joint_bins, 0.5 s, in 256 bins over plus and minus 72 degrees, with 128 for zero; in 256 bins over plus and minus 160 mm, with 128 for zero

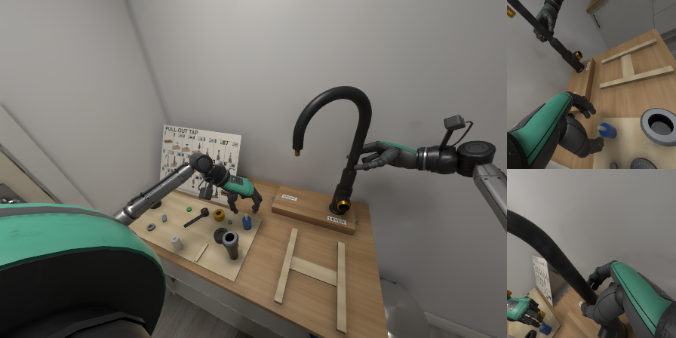R joints 67 7 -27 46 90 -72 3, 631 29 1043, -43 78 -46, 87 49 2, 30, tips 15 24 124, 24 68 125, 6 70 125, -10 40 66, -21 39 60. L joints -2 54 9 117 77 -74 -33, 413 295 897, 0 0 -100, -64 77 0, 46, tips 15 -16 124, 24 -77 126, 6 -77 126, -10 -40 66, -22 -39 60. Torso joints 271. Base. Head 32 31. Camera 119 48 1340, 67 46 -59, 53 -84 -5

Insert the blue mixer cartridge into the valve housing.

128 128 128 128 128 128 128 60 128 132 128 128 129 128 128 127 128 128 128 128 128 128 128 128 128 128 128 128 128 128 122 128 128 128 128 128 128 128 128 128 128 128 128 128 128 128 128 128 128 128 128 128
